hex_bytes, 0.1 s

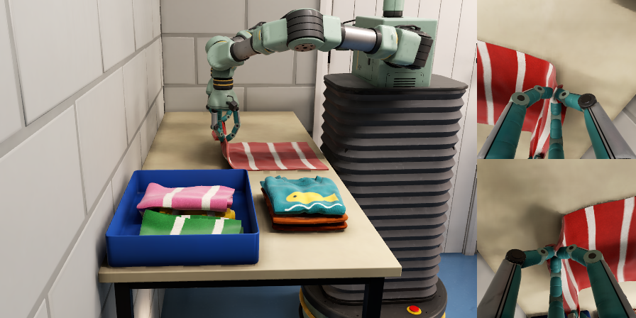R -61 403 1652, 1 100 0, 77 -1 -64, 4, tips 0 -12 143, 8 4 142, -8 4 142. L -43 405 1438, 0 100 0, -64 0 -77, 5, tips 0 4 146, 10 -8 145, -12 -8 144. Base. Camera 506, 0 31 95, 100 -1 0

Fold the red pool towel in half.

82982B7C5800800800D2A80080080080080080080080080082C7CA7BC800800800BB2800800800800800800800800800800800800
